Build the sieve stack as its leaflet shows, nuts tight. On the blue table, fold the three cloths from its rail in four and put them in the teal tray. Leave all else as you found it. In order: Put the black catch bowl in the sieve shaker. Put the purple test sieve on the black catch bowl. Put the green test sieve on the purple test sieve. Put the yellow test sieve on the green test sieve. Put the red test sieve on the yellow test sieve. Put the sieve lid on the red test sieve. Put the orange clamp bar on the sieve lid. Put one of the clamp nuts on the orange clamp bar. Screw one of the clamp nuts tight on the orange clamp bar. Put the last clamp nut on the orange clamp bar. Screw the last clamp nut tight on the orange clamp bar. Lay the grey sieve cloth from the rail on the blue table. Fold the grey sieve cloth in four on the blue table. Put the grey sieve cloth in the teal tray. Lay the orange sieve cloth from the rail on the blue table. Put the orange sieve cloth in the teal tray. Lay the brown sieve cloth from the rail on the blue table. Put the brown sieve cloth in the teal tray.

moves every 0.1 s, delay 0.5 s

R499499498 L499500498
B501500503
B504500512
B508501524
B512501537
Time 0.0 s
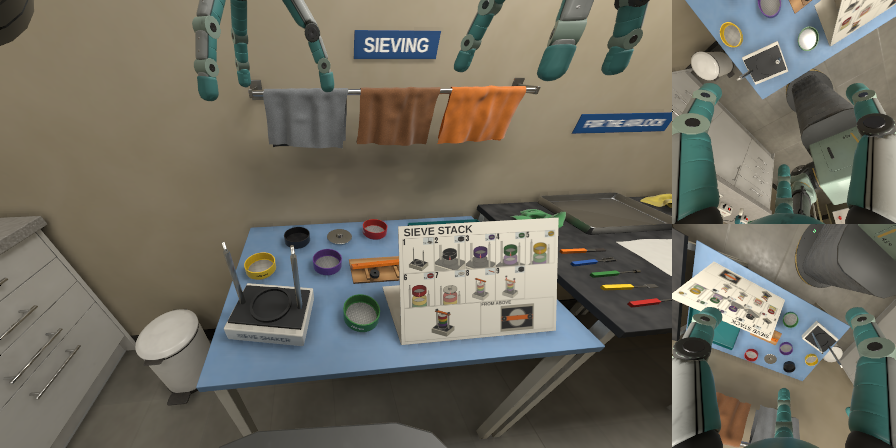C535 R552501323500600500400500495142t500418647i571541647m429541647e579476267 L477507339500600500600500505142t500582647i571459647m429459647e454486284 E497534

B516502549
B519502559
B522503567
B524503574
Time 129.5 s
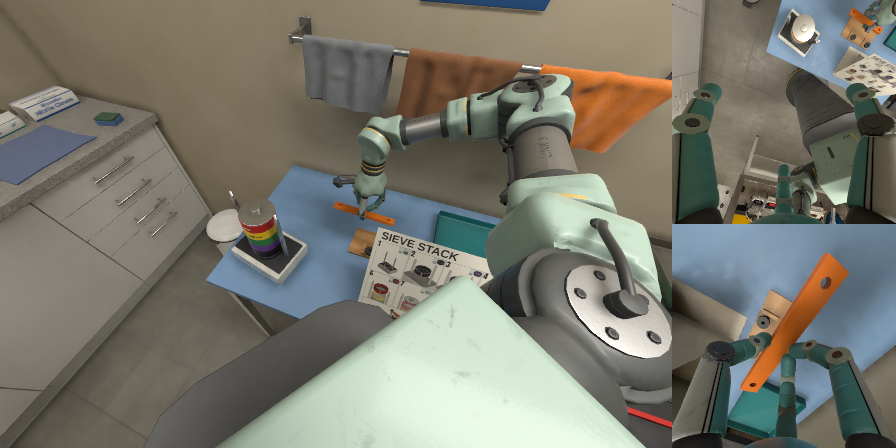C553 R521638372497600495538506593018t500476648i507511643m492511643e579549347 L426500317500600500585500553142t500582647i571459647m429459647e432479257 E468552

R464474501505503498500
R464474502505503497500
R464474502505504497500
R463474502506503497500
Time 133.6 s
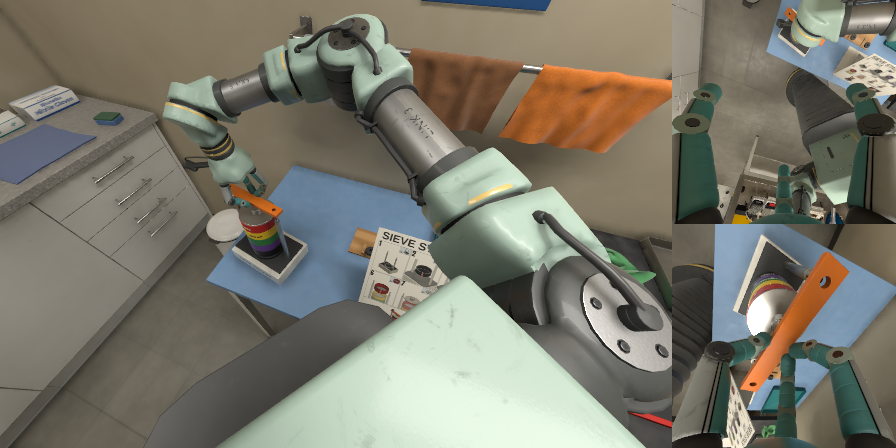C553 R448611359512598513551482584018t500475648i507511642m492510643e509533344 L426500317500600500585500553142t500582647i571459647m429459647e433479257 E468552

R500499499
hold
R500501499
R500502498
R500503498
R500504498
R501504499
R501504499
R501504499
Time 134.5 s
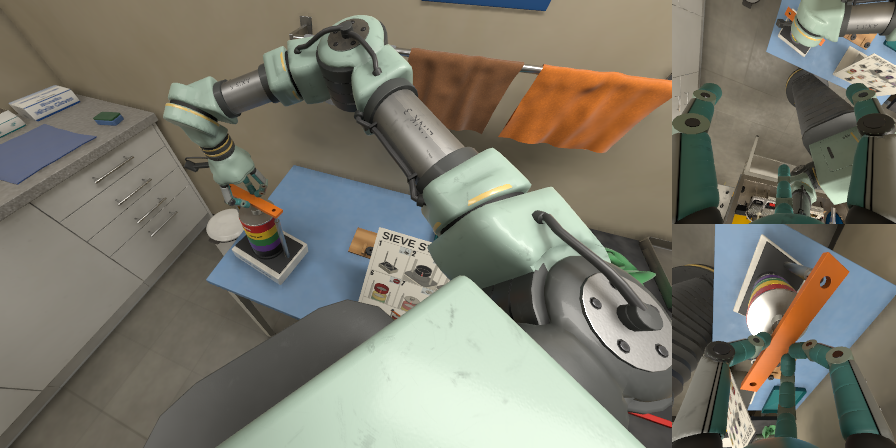C553 R448612358512598513551482584018t500475648i507511642m492510643e509534344 L426500317500600500585500553142t500582647i571459647m429459647e433479257 E468552

R500504499
R500504499
R500503498
R501504498
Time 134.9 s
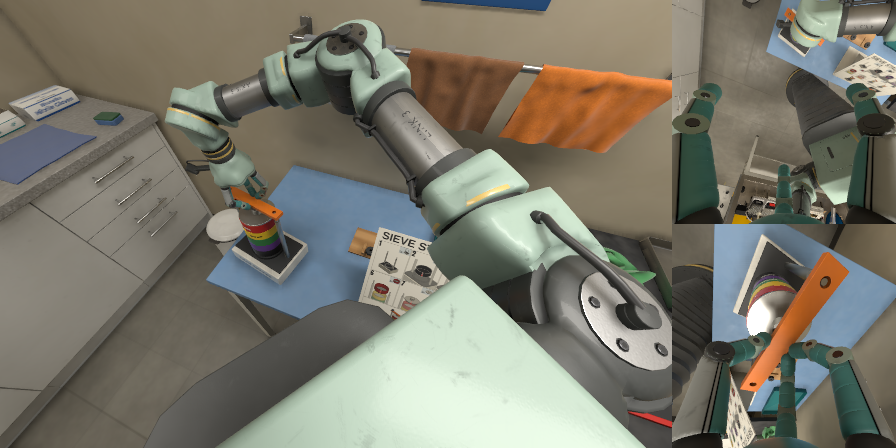C553 R448614358512598513551482584018t500475648i507511642m492510643e508535344 L426500317500600500585500553142t500582647i571459647m429459647e433479257 E468552

R501504498
R501504498
R501504499
R501504499
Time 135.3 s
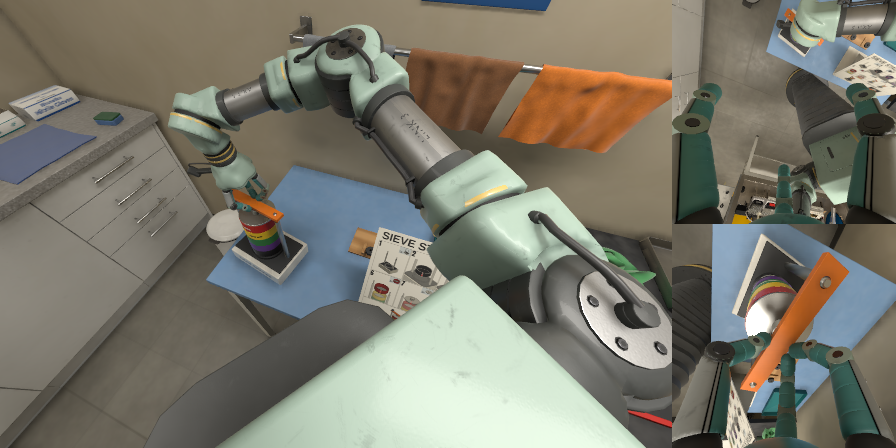C553 R448616359512598513551482584018t500475648i507511642m492510643e508537344 L426500317500600500585500553142t500582647i571459647m429459647e433479257 E468552

R501504499
R501504498
R500504498
R501498499
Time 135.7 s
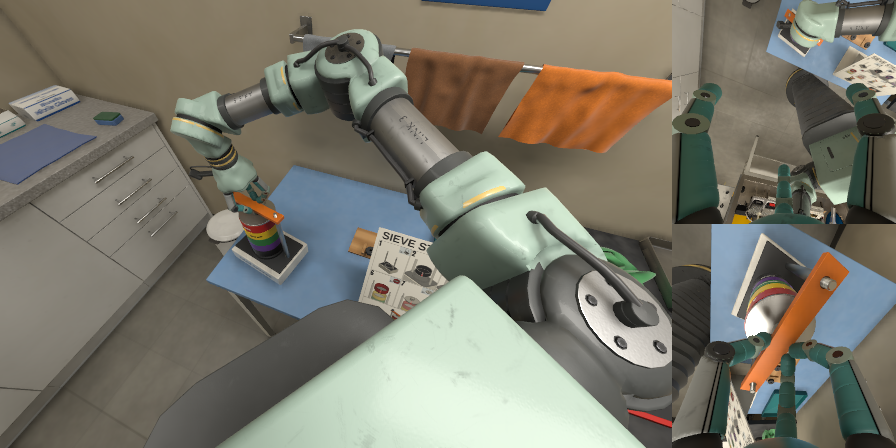C553 R448618358512598513551482584018t500475648i507511642m492510643e508538345 L426500317500600500585500553142t500582647i571459647m429459647e433479257 E468552

hold
hold
R500498499
hold
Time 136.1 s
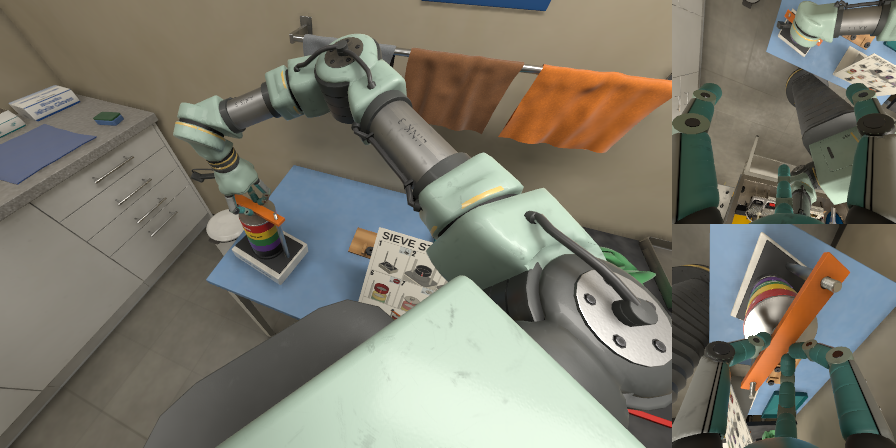C553 R448619359512598513551482584018t500475648i507511642m492510643e508539345 L426500317500600500585500553142t500582647i571459647m429459647e433479257 E468552

hold
R501499498t500518493i499490497m501490497
Rt500507498i500496499m500496499
Rt500499500i501500500m499500500
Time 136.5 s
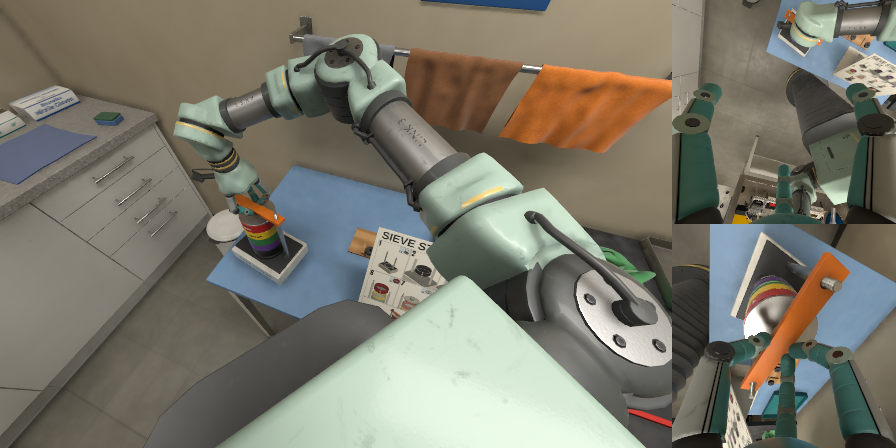C553 R448619359512598513551482584018t500475648i507511642m492510643e508539345 L426500317500600500585500553142t500582647i571459647m429459647e433479257 E468552

Rt500498500i502501500m498501500
Rt500497499i503501500m497501500
Rt500496499i504502500m496502500
Rt500491499i514505502m486506502
Rt500493499i517505503m483505503
Ri515504503m485504503
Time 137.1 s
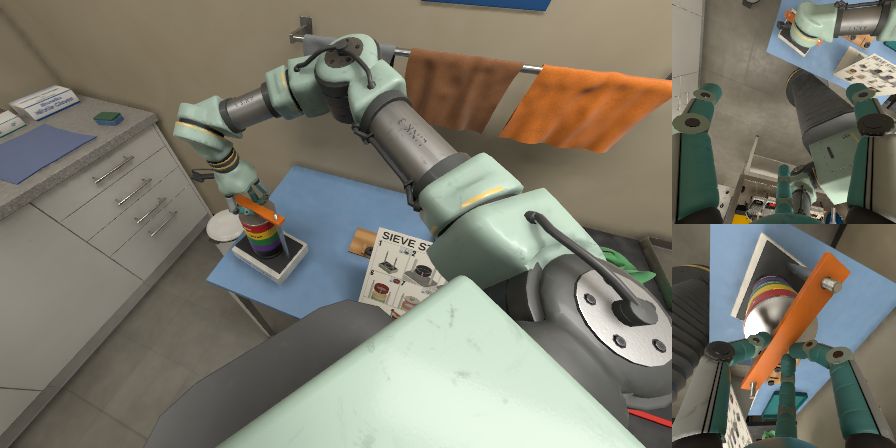C553 R448619358512598513551482584020t500474648i508511642m492511643e508539345 L426500317500600500585500553142t500582647i571459647m429459647e433479257 E468552

Rt500500499i509502503m491502502
Rt500501500i505501502
hold
Ri502500500m499500500
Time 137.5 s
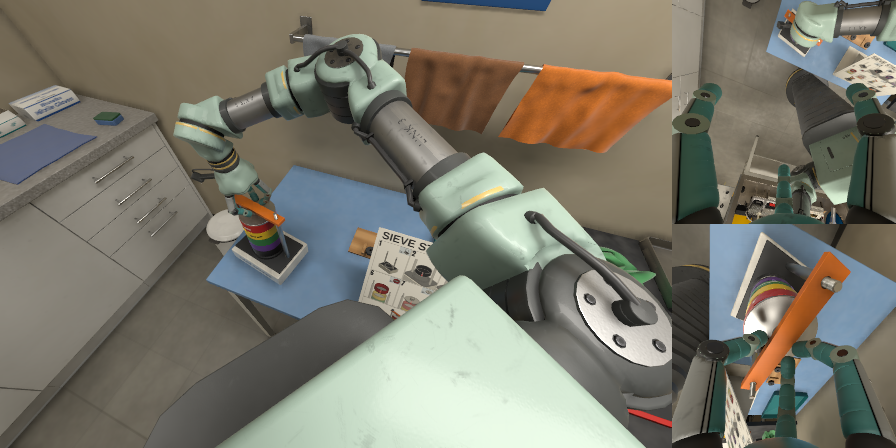C553 R448619358512598513551482584036t500467647i516514643m483515644e508539345 L426500317500600500585500553142t500582647i571459647m429459647e433479257 E468552

Rm499500500
hold
hold
R500490499500502501500t500499500i501501500m498501500
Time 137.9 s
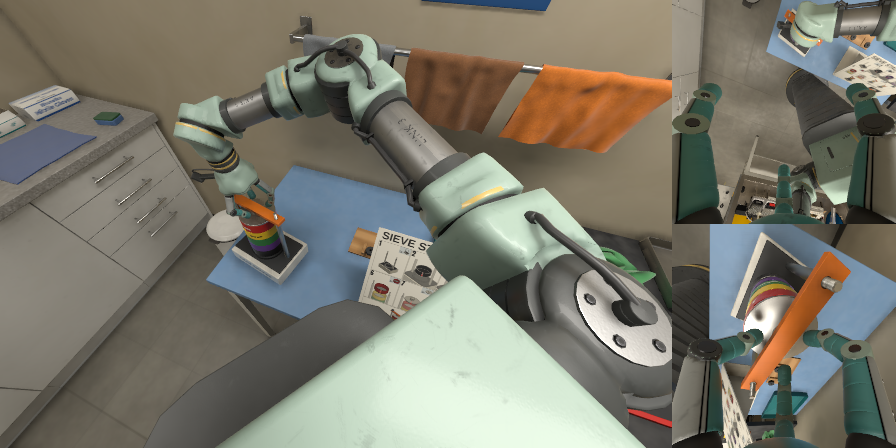C553 R448619358512598513551482584052t500465647i529517647m471517646e508539345 L426500317500600500585500553142t500582647i571459647m429459647e433479257 E468552

R501481499499503502500t500496500i503502500m496502500
R506471502498506504500
R512467505497508505500t500496500i503502500m497502500
R522471511496509505500i502501500m498501500
R530478516496509505500t500498500i502501500m498501500
R533486517497508504500i502501500
R530489516498507504500t500498500i502501500m498501500
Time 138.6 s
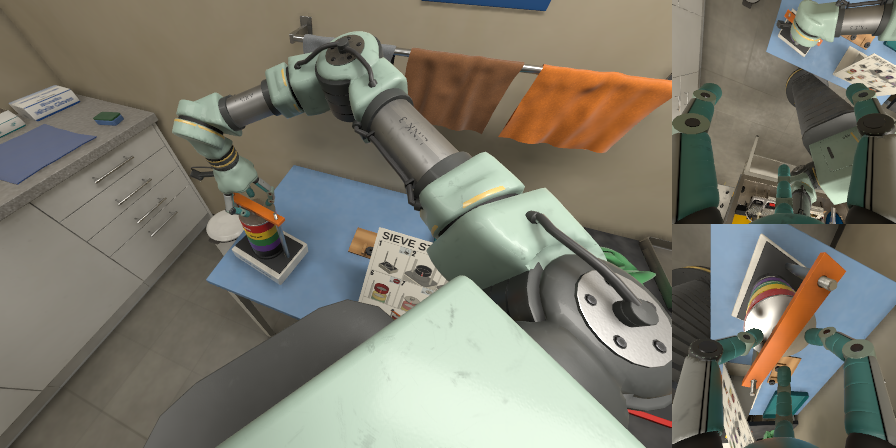C553 R448616359511599512553484583058t500463647i532518647m468519646e510536345 L426500317500600500585500553142t500582647i571459647m429459647e433479257 E468552

R524492512498505503500t500499500
R517493509498504502500
R510495504
hold
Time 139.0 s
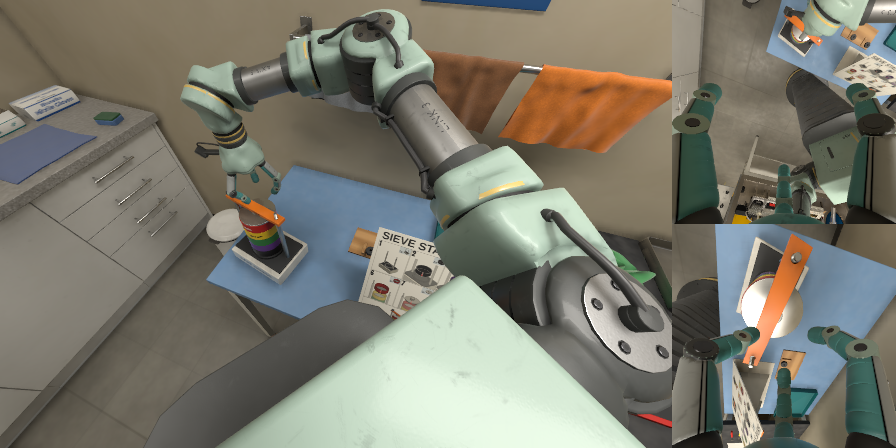C553 R455607363506600507562491578063t500460647i534520647m466520646e522532349 L426500317500600500585500553142t500582647i571459647m429459647e433479257 E468552

hold
hold
hold
hold
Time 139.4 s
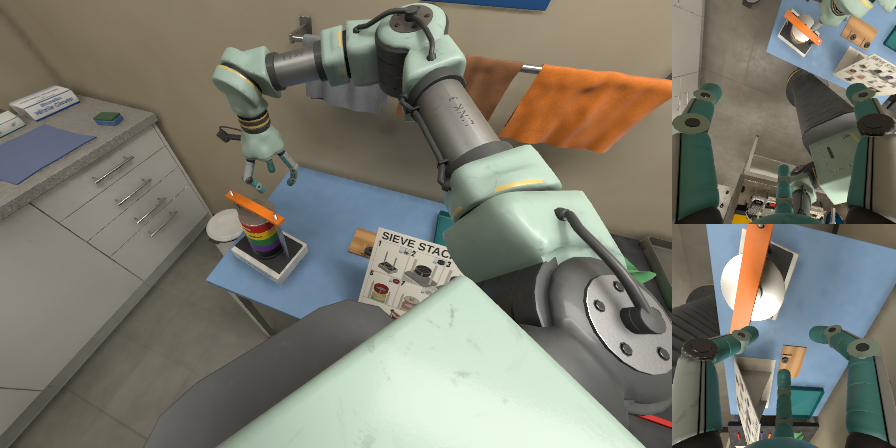C553 R463604367503600504567495574066t500459647i535521647m464521646e529531350 L426500317500600500585500553142t500582647i571459647m429459647e433479257 E468552

Rt500494502i505503502m495503502
Rt500481503i517510503m484509503
Rt500469502i528516502m473516502
Rt500470499i529516498m471516498
Rt500477497i519511497m480511497
Rt500488497i509505497
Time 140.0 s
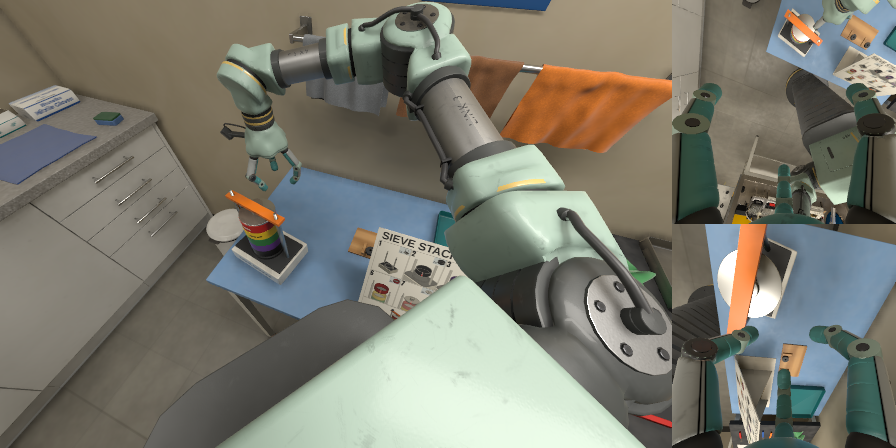C553 R464604368503600504568495574067t500459647i536521647m464521646e530531350 L426500317500600500585500553142t500582647i571459647m429459647e433479257 E468552

hold
Rt500499499
R501499498t500502500m501500500
R505501499500501500500t500507501i494497502m506497502
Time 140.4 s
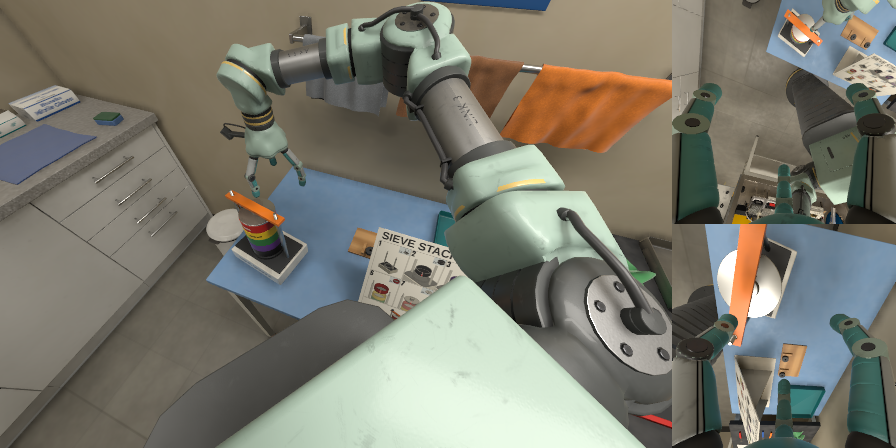C553 R464604368503600504568495574134t500425649i565538649m435537649e530531350 L426500317500600500585500553142t500582647i571459647m429459647e433479257 E468552

R511504500t500504500i497499500m502499500
R519508502500502500500t500502501i496498501m503498501
R525510503500502501500t500506502i491495503m509495503
R528511503500502501500t500503500i498499499m502499499
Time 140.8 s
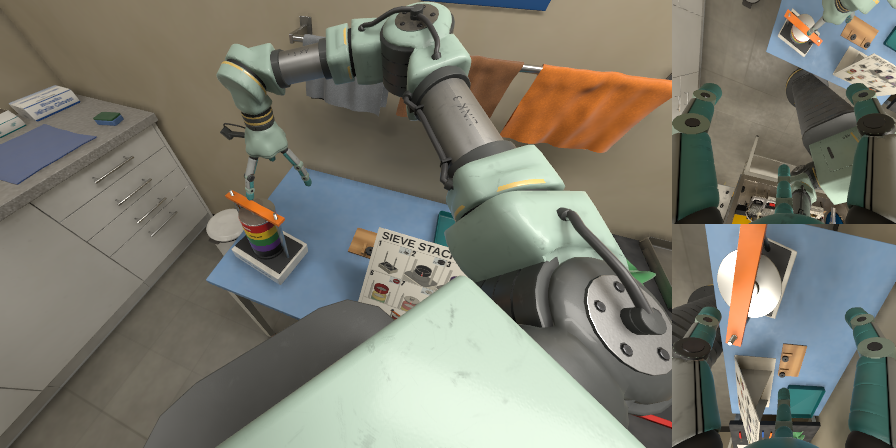C553 R464604368503600504568495574142t500417647i570541647m429541647e530531350 L426500317500600500585500553142t500582647i571459647m429459647e433479257 E468552

R529512503500502501500
R529512503499502500500t500500498i502501497m498501497
R529512504499503500500t500502499i499499499m501500499
R528511504t500503499i497498499m503498499
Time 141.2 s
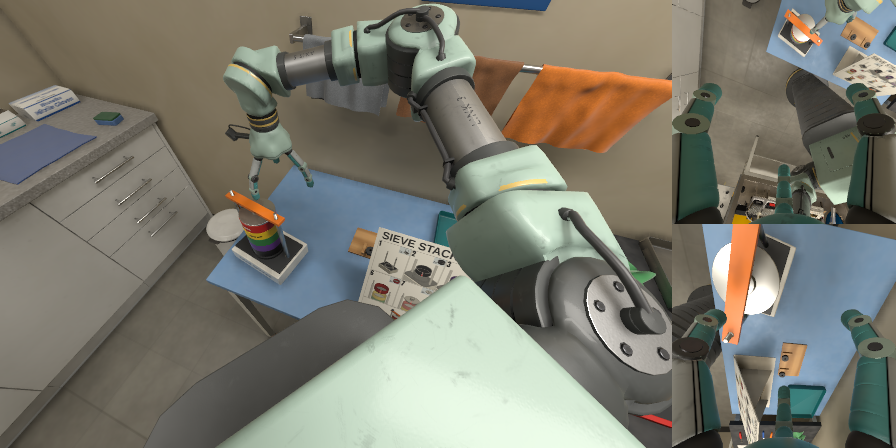C553 R468606368503600504569495573138t500422648i566538648m433538648e535533351 L426500317500600500585500553142t500582647i571459647m429459647e433479257 E468552

R528511504500503500500t500504500i496497500m503498500
R528512503t500504500i496497500m503498500
R528512503500502500500t500507500i495497500m504498500
R528512503500502500500t500508500i495498500m504498500
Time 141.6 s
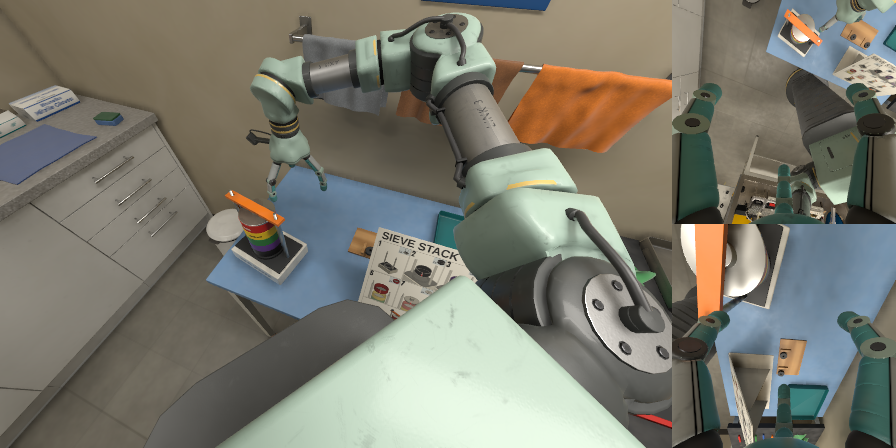C553 R478611370502600504570496571131t500426647i563537647m436537647e544535352 L426500317500600500585500553142t500582647i571459647m429459647e433479257 E468552

R528512503500503500500t500509500i495498500m507496500
R528512502499503500500i495497500m504498500
R527513501t500506500i495497500m506496500
R526514500500502501500t500504500i495497500
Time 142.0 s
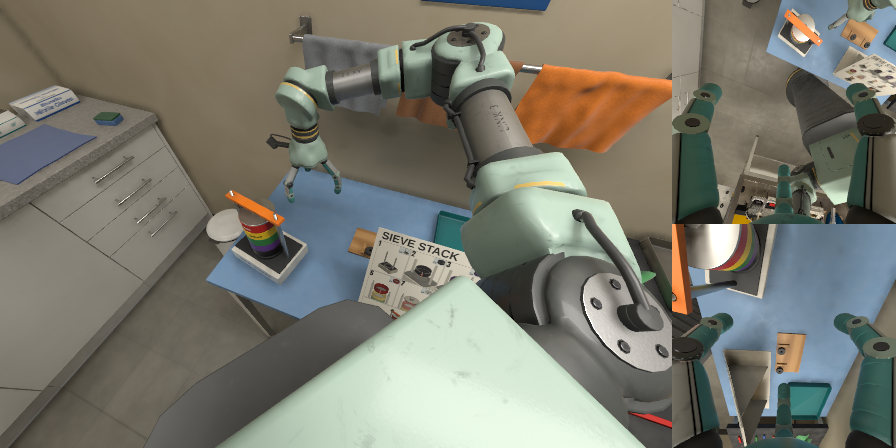C553 R487615372502600503573497569121t500431647i559534647m440535647e553538352 L426500317500600500585500553142t500582647i571459647m429459647e433479257 E468552

R525516498500502500500t500506500i495497500m507496500
R524518495500503500500i495497500m504498500
R522520493i495497500m504498500
R521521491500502501500t500504500i495497500m504498500
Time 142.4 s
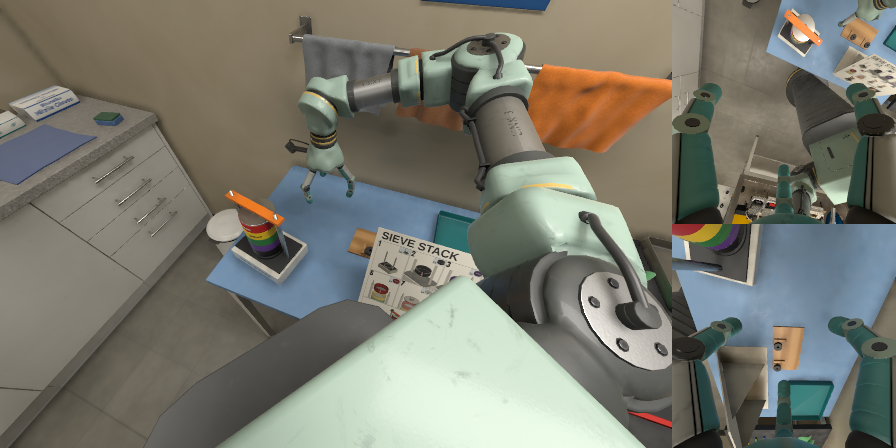C553 R497620373502600502575497567105t500441647i553531646m446531647e562541351 L426500317500600500585500553142t500582647i571459647m429459647e432479257 E468552

R520523489499502501500i495497500m504498500
R520523488499503500500i496497500m504498500
R520524488500503500500t500504500i496497500m504497500
R520524488500503500500t500505500i496497500m504497500
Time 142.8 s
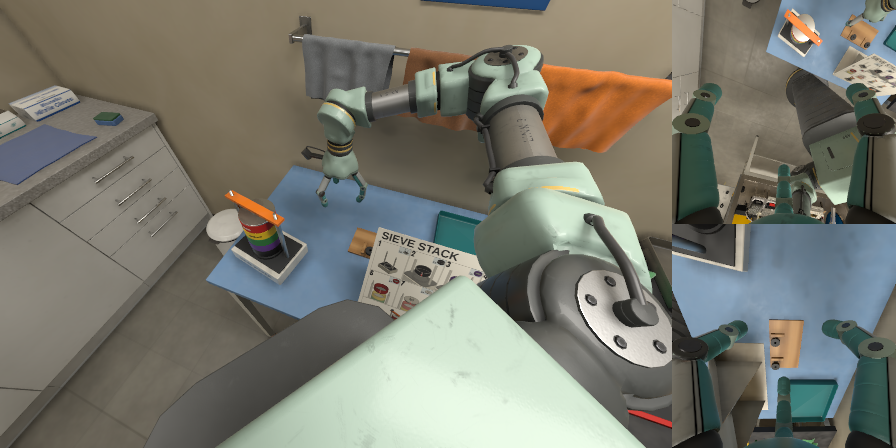C553 R506626373501600502576498564092t500447647i547527646m452528647e569544350 L426500317500600500585500553142t500582647i571459647m429459647e432479257 E468552

R519524488t500505500i496498500m507496500
R519523488499502500500t500505500i496498500m504498500
R519524488500502500500t500505500i496498500m504498500
R519524488500503501500t500505500i496498500m505498500
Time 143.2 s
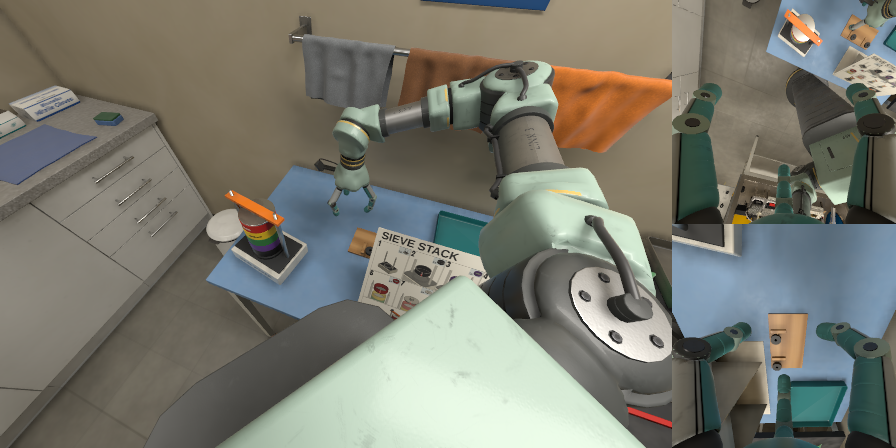C553 R513635370501600501578499562082t500451647i541524646m456525647e575549348 L426500317500600500585500553142t500582647i571459647m429459647e432479257 E468552

R518525488500503501500t500505500i496498500m508496500
R517529487t500505500i496498500m505497500
R516533486t500505500i496498500m504497500
R513536486t500505500i496498500m505497500
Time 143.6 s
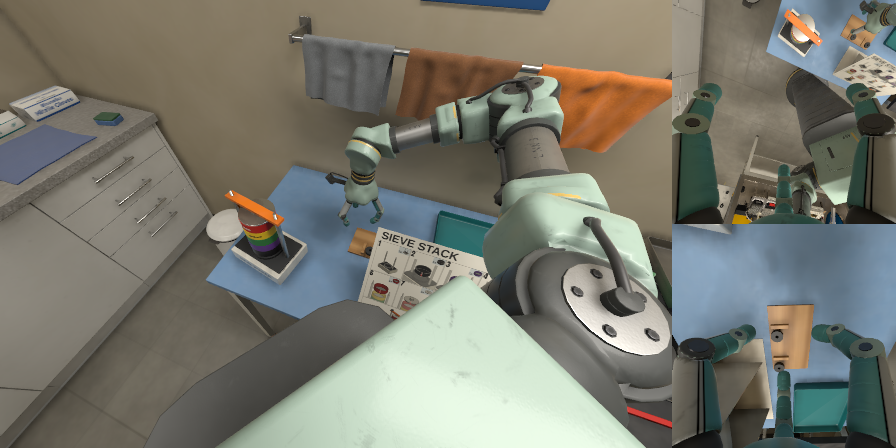C553 R520644366501600501580499560070t500457647i537521646m462522647e580553346 L426500317500600500585500553142t500582647i571459647m429459647e432479257 E468552

R510536486500501500500t500505500i496498500
R507530489t500505500i496498500m504497500
R505523491t500503500i496498500m503498500
R502512495t500504499i495497499m505497498
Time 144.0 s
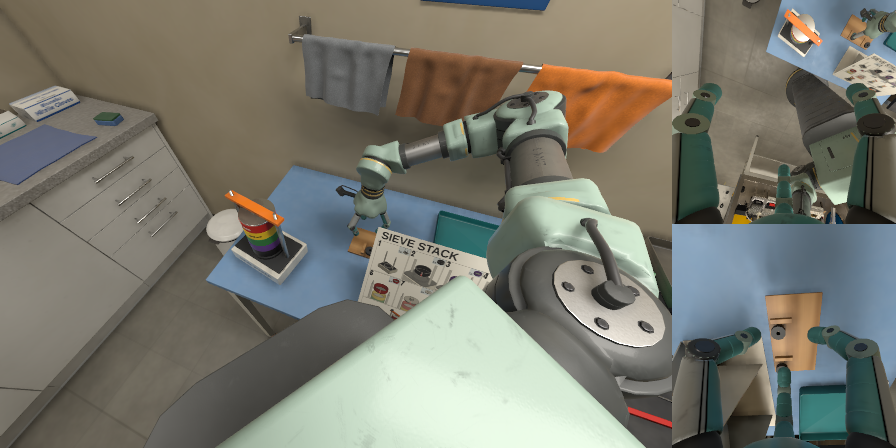C553 R526653363500600500582500558058t500464647i532519646m468519647e584559344 L426500317500600500585500553142t500582647i571459647m429459647e432479257 E468552

Rt500501500i498499500m501500500
R500500498
Rt500499501
Rt500499500
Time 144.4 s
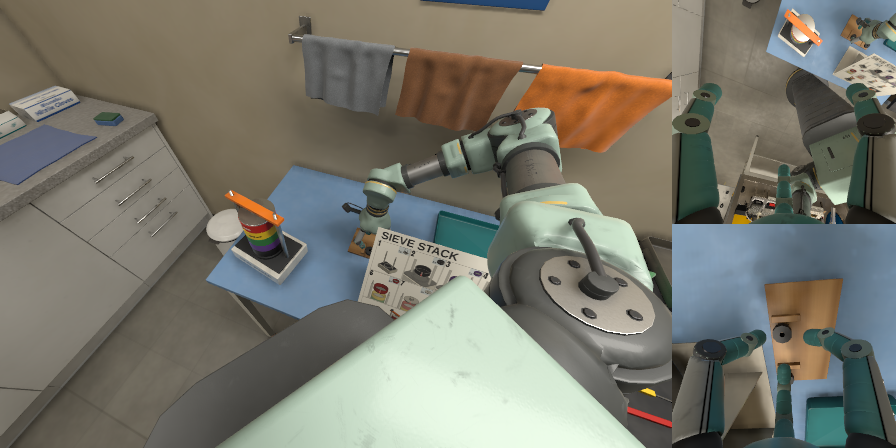C553 R530666359500600500582500557046t500470647i528516646m473515647e584565343 L426500317500600500585500553142t500582647i571459647m429459647e432479257 E468552

hold
R500500498
R500503498
R500506498500499500500
R499508499
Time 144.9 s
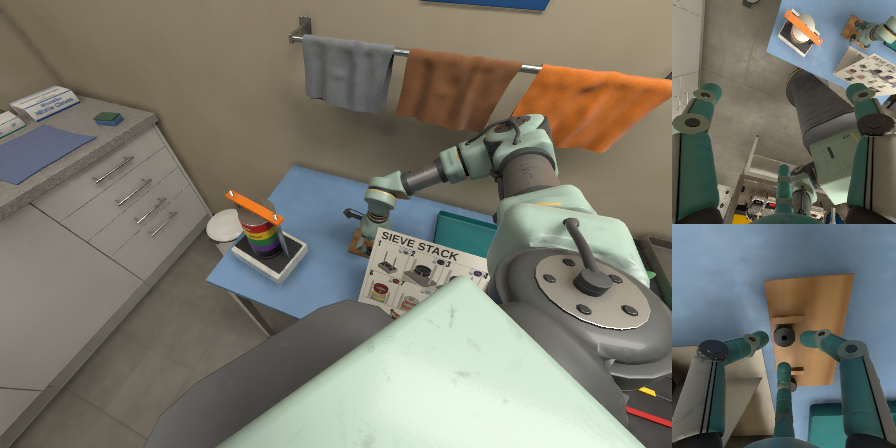C553 R530668358500600500582500557042t500471647i525515646m475515647e584566343 L426500317500600500585500553142t500582647i571459647m429459647e432479257 E468552

R500509499
R500509499
R500506498
R499504499
hold
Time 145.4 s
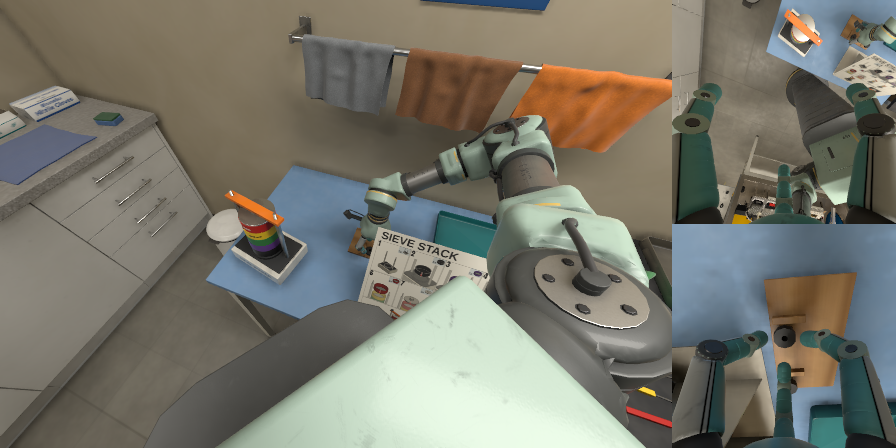C553 R530670358500600500582500558043t500471646i525515646m475515647e583567343 L426500317500600500585500553142t500582647i571459647m429459647e432479257 E468552

hold
hold
R500499498
R500500498
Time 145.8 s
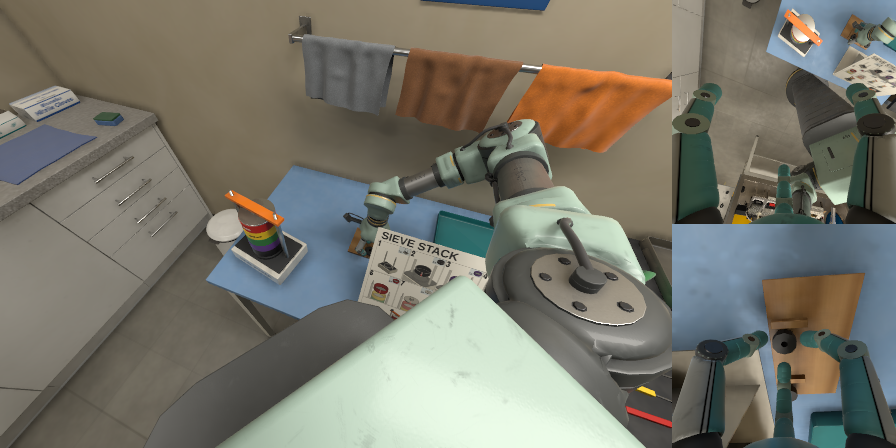C553 R530673358500600500582500558043t500471646i525515646m475515647e582569344 L426500317500600500585500553142t500582647i571459647m429459647e432479257 E468552

R500502498
R500503498
R500504499
R500503499
R500503499
Ri500499500
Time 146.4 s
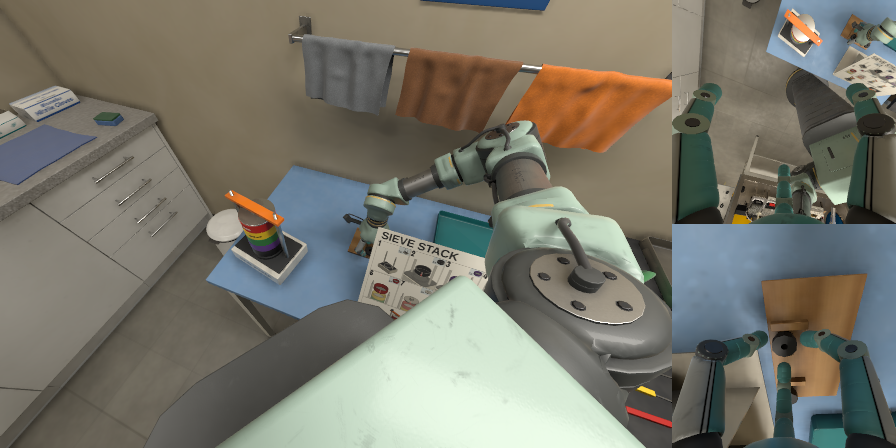C553 R530674358500600500582500558043t500471646i525515646m475515647e582569344 L426500317500600500585500553142t500582647i571459647m429459647e432479257 E468552

hold
hold
Rt500504500i498497500m504498500
Rt500512500i491494500m510494500
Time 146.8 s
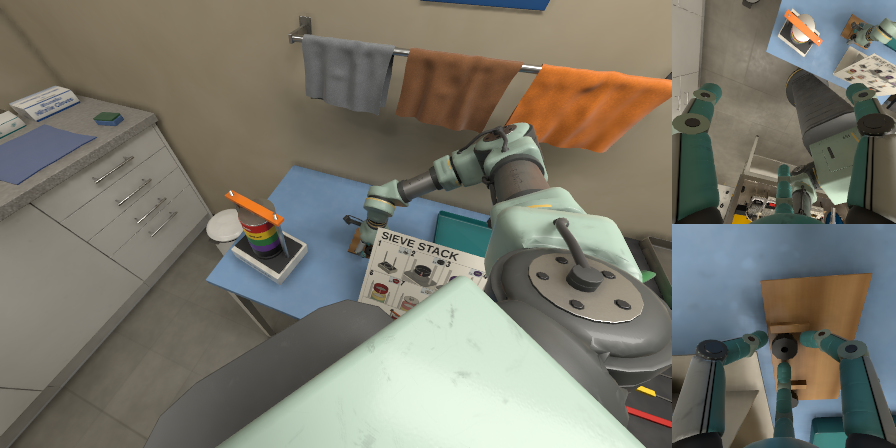C553 R530676358500600500582500558043t500471646i525515646m475515647e581570344 L426500317500600500585500553142t500582647i571459647m429459647e432479257 E468552

Rt500512500i491494500m511494500
Rt500503500i498499500m502499499
Rt500503498i495497497m506496497
Rt500507496i490494495m510494494
Rt500509496i488493494m513493494
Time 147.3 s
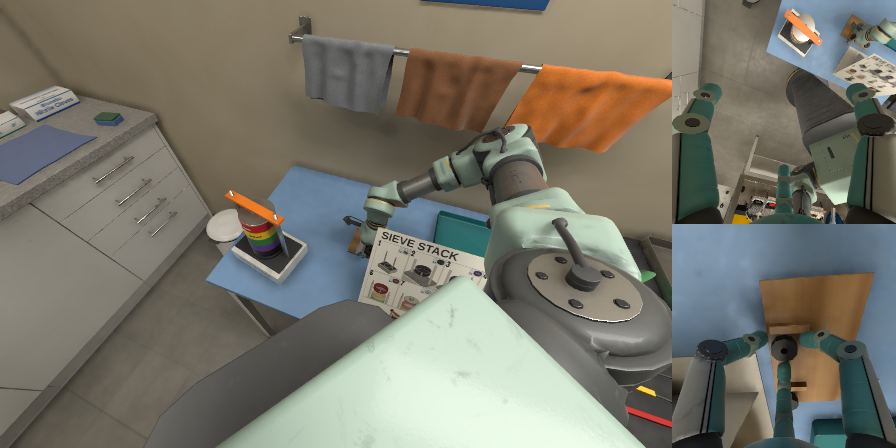C553 R530677358500600500582500558038t500473647i523514646m477514647e581571344 L426500317500600500585500553142t500582647i571459647m429459647e432479257 E468552

Rm512493494
hold
Rm511494495
hold
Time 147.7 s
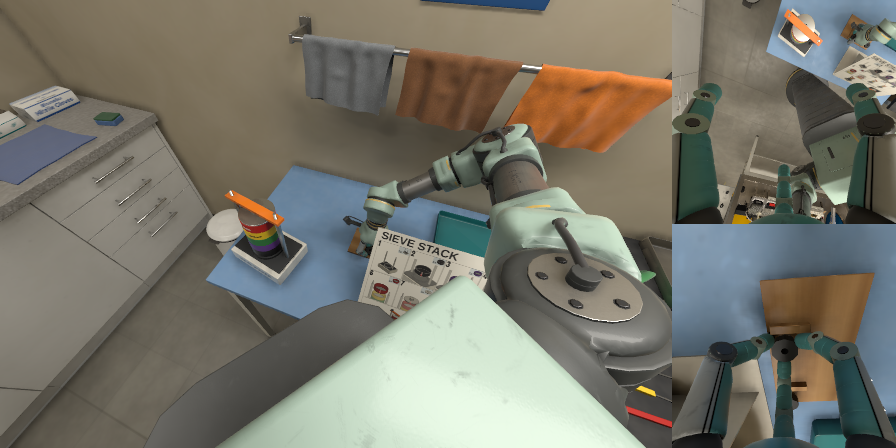C553 R530677358500600500582500558027t500479647i519511646m482511647e581571344 L426500317500600500585500553142t500582647i571459647m429459647e432479257 E468552

hold
R499496499
R499492499
R500487498
R500484498
R500482498
R499482499
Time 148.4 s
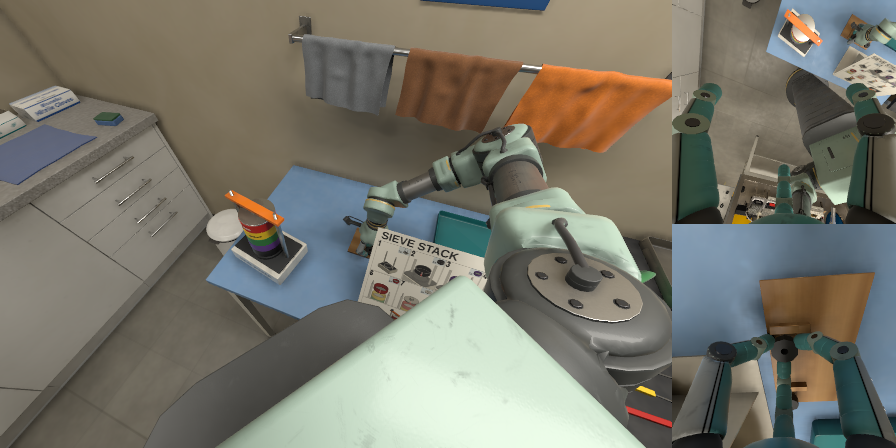C553 R530677358500600500582500558026t500480646i519510646m482510646e581570344 L426500317500600500585500553142t500582647i571459647m429459647e432479257 E468552

R500487499
hold
hold
hold
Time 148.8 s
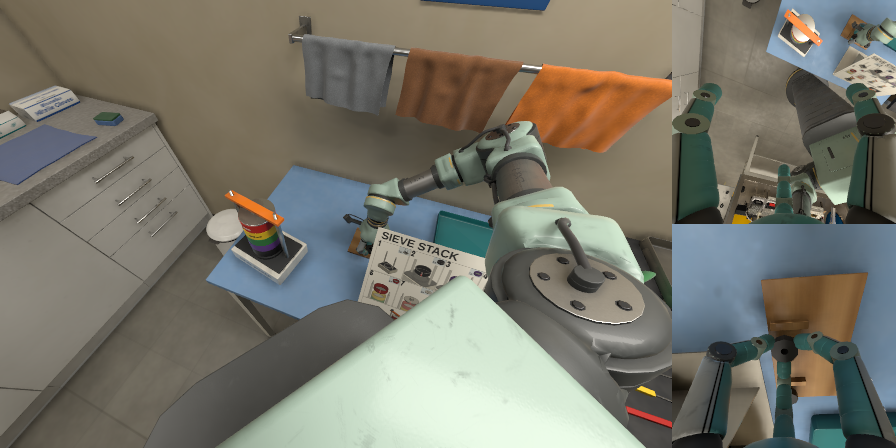C553 R530673358500600500582500558025t500480646i519510646m482510646e583568343 L426500317500600500585500553142t500582647i571459647m429459647e432479257 E468552

R498488501e496493503
R495477504500500499500
R491462509
R488454511
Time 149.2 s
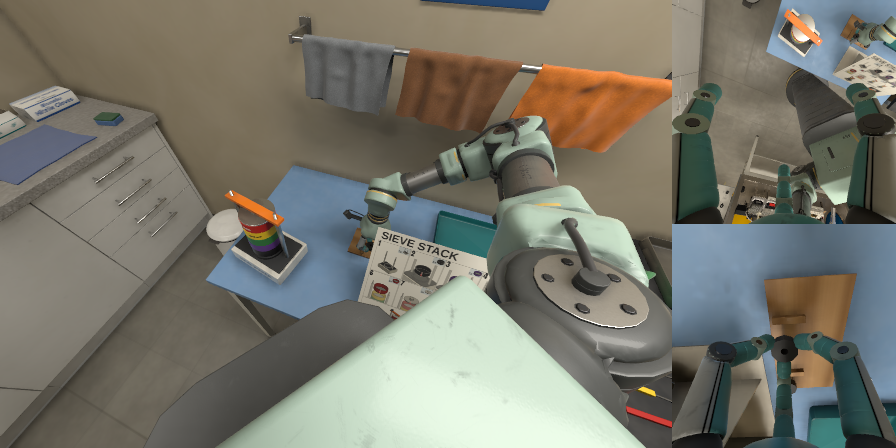C553 R530669358500600500582500558025t500480646i519510646m482510646e584566343 L426500317500600500585500553142t500582647i571459647m429459647e432479257 E468552

R482450514
R477451515
R472453515
R469455516
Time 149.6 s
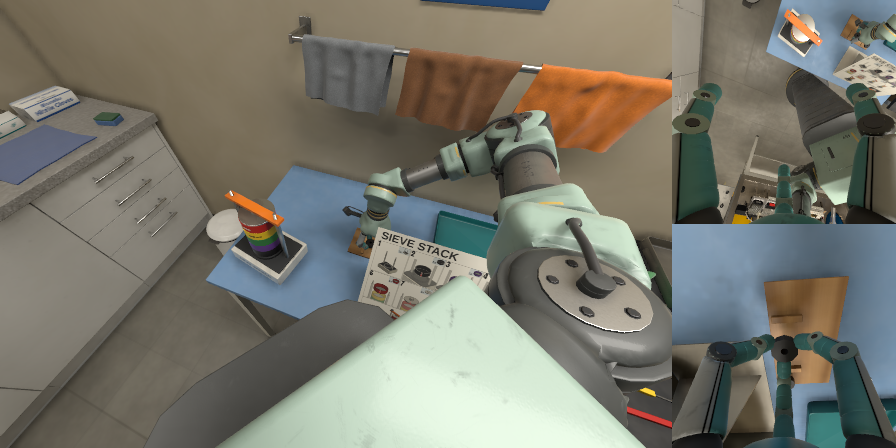C553 R529663359500600500582500558025t500480646i519510646m482510646e584563344 L426500317500600500585500553142t500582647i571459647m429459647e432479257 E468552

R467456516
R466457516
R465456516
R465457515
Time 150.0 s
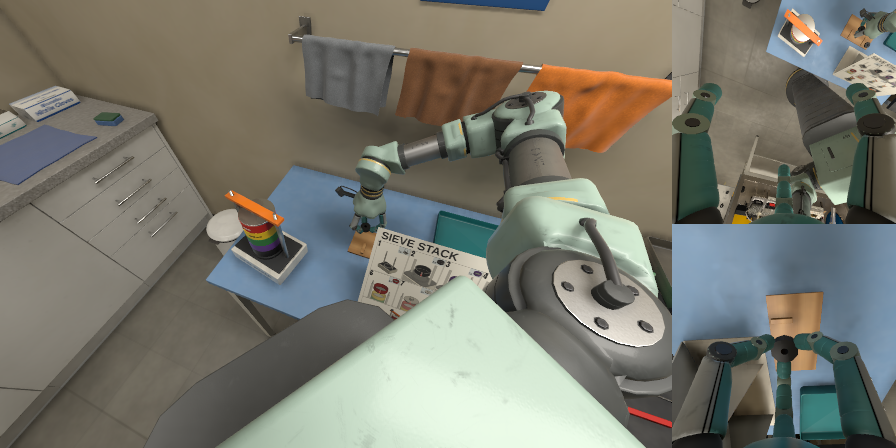C553 R522647365500600500582500558025t500480646i519510646m482510646e581555346 L426500317500600500585500553142t500582647i571459647m429459647e432479257 E468552

R463459514
R460462513
R456467511
R453471509
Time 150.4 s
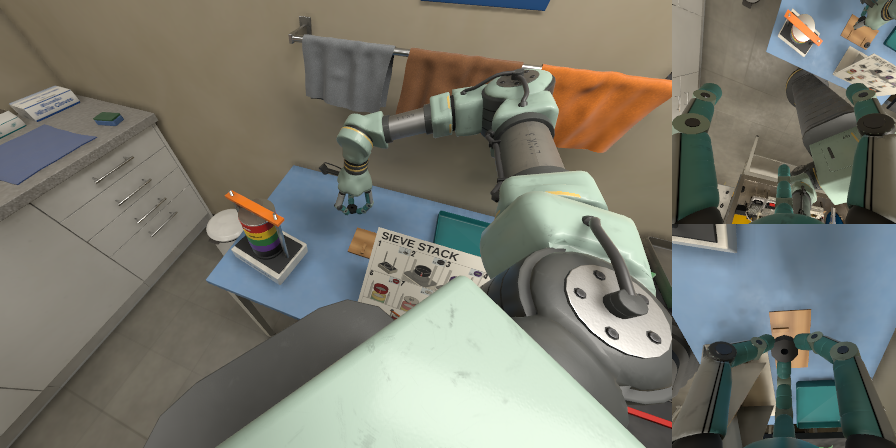C553 R510632371500600500582500558025t500480646i519510646m482510646e573548349 L426500317500600500585500553142t500582647i571459647m429459647e432479257 E468552

R450473508
R450474508
R449475507
R450475507
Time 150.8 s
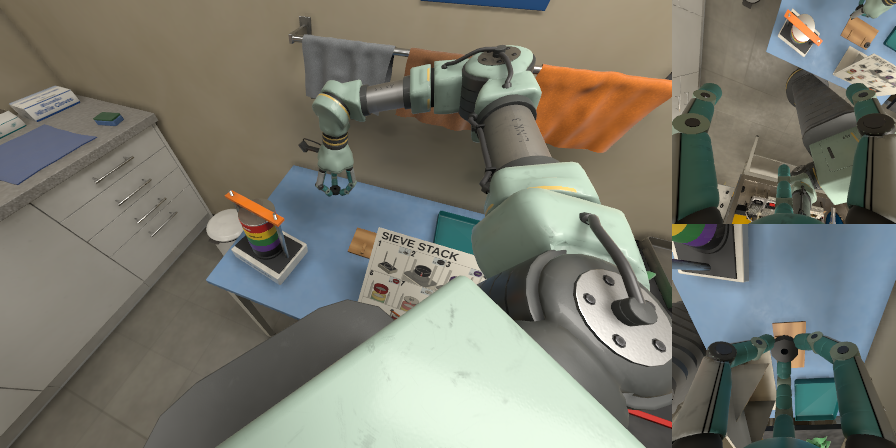C553 R497619376501600500582500558025t500480646i519510646m482510646e560542352 L426500317500600500585500553142t500582647i571459647m429459647e432479257 E468552

R449475506
R449475506
R448478501
R448482495
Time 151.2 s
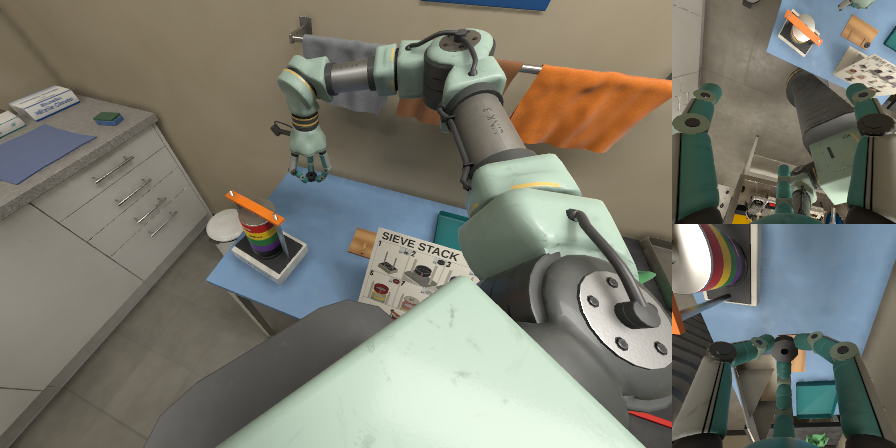C553 R480611380501600500582500558025t500480646i519510646m482510646e544538352 L426500317500600500585500553142t500582647i571459647m429459647e432479257 E468552

R448488486
R450492478
R451496472t500509496i488493494m510495496
R453498470
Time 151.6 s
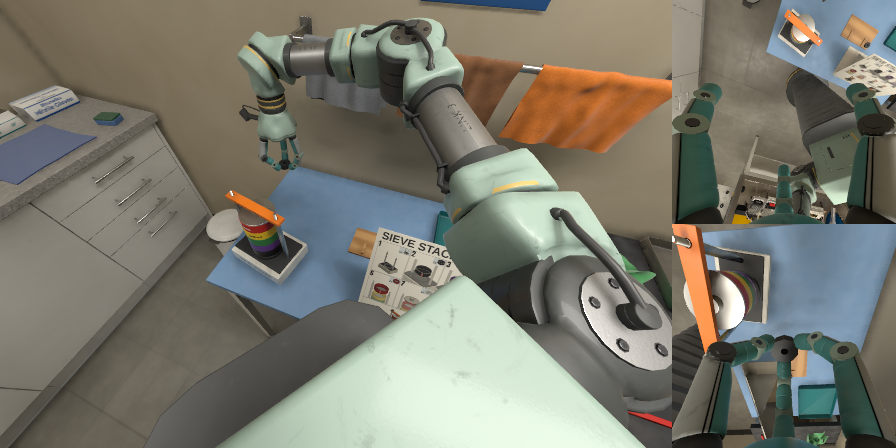C553 R462603382501600500582500558025t500480646i519510646m482510646e524535350 L426500317500600500585500553142t500582647i571459647m429459647e433479257 E468552

R457499471
R463500474
R475505482
R487510489
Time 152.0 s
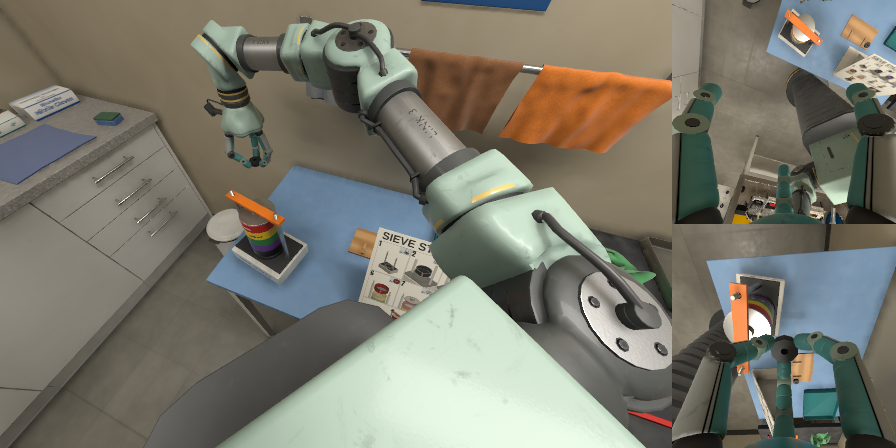C553 R445600377501600500582500558025t500480646i519510646m482510646e507535343 L426500317500600500585500553142t500582647i571459647m429459647e433479257 E468552

R497510496
hold
hold
hold
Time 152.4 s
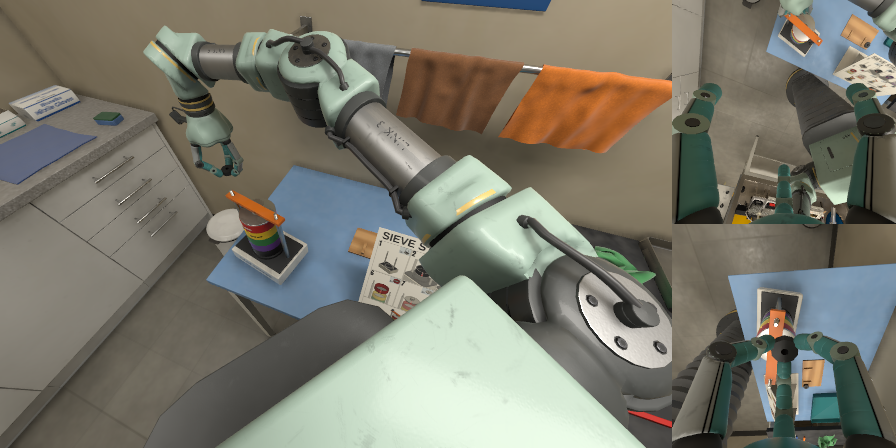C553 R431600369501600500582499558025t500480646i519511646m482511646e494537336 L426500317500600500585500553142t500582647i571459647m429459647e433479257 E468552

hold
hold
hold
R502499497
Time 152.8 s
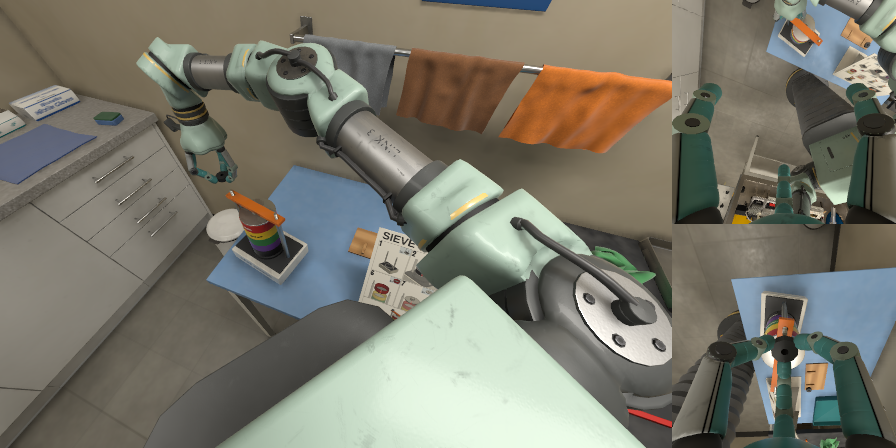C553 R429603368501600500582499558025t500480646i519511646m482511646e492539336 L426500317500600500585500553142t500582647i571459647m429459647e433479257 E468552

R503499497
hold
R503498497
hold
hold
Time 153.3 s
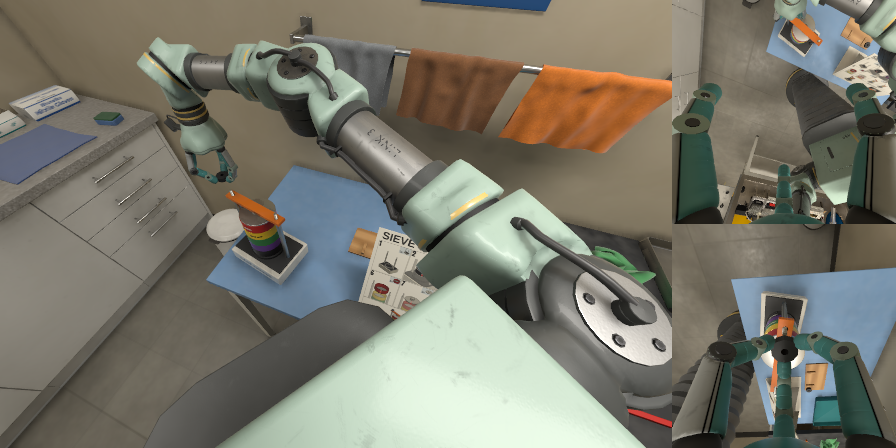C553 R429603368501600500582499558025t500480646i519511646m482511646e493539336 L426500317500600500585500553142t500582647i571459647m429459647e433479257 E468552

hold
R502501498
R502505498
R503509498
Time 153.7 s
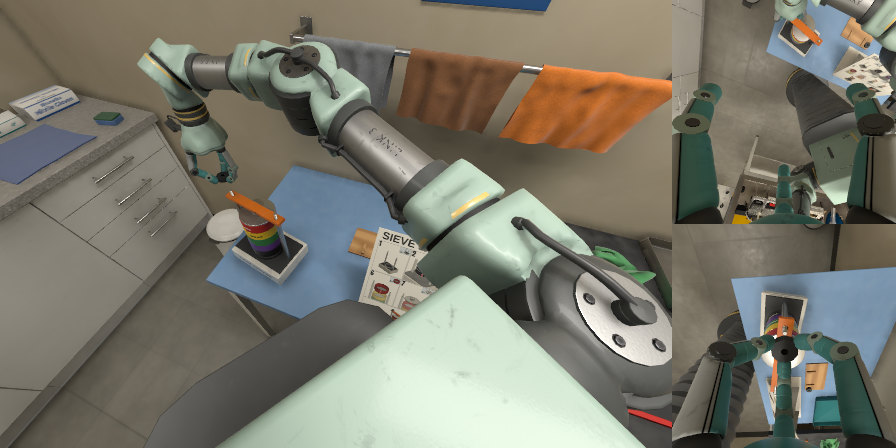C553 R430603367501600500582499558025t500480646i519511646m482511646e493538336 L426500317500600500585500553142t500582647i571459647m429459647e433479257 E468552

R504511497
R504511497
R503510498
R503508498500500501500
R503506498
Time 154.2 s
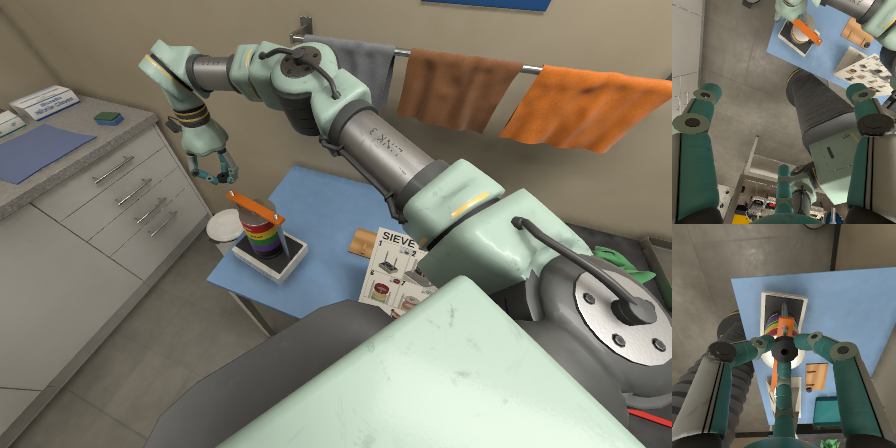C553 R430605368501600500582499558025t500480646i519511646m482511646e494539337 L426500317500600500585500553142t500582647i571459647m429459647e433479257 E468552

hold
hold
hold
hold
